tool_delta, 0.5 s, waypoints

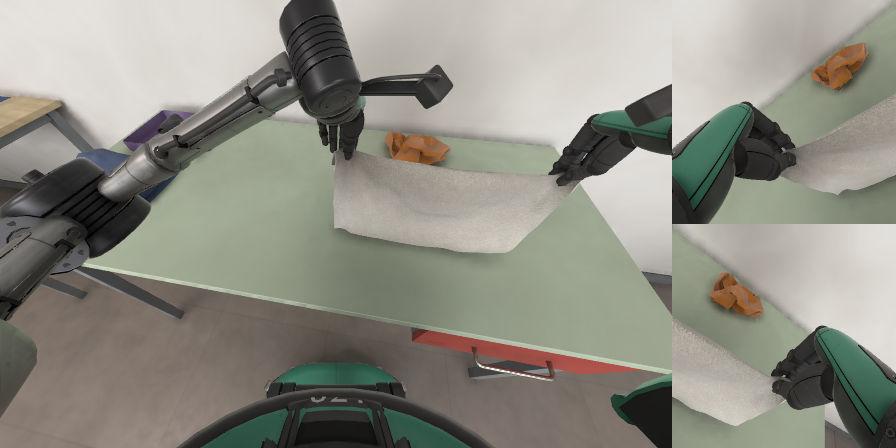R 372 243 288, 2 99 15, 17 -16 97, 0, tips 14 36 124, 22 50 126, 2 50 126, -12 47 122, -28 49 109. L 23 242 352, 2 99 16, -17 16 -97, 0, tips 16 -40 125, 21 -55 127, 3 -50 126, -13 -47 122, -28 -49 109. Base. Head 0 46. Camera 1289, 0 80 60, 100 0 0

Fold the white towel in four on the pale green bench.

R500531534488500501500t508544474i496474486m504486492r500500500l500500500 L501471534511501501501t506456473i498528486m502514492r500500500l500500500 B500500500
